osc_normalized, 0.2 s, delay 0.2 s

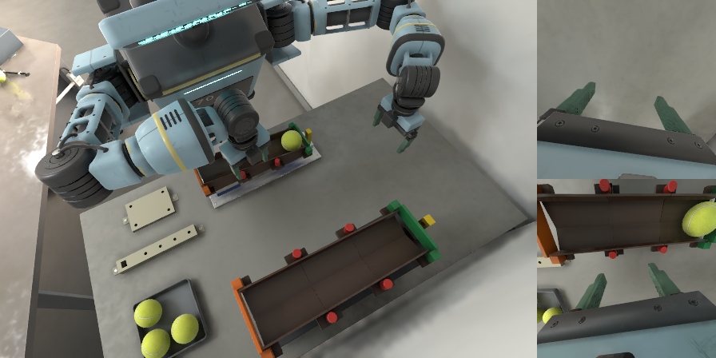R 403 -10 179, 0 2 -100, -18 98 2, 74. L 470 405 111, -1 0 -100, 100 0 -1, 104. Base. Camera 764 -93 794, -44 15 -89, 45 89 -7

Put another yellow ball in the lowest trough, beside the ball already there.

[0.142, -0.283, -0.001, -0.011, 0.008, 0.109, -0.34, 0.000, 0.000, 0.000, 0.000, 0.000, 0.000, -0.88, 0.000, 0.000, 0.000]
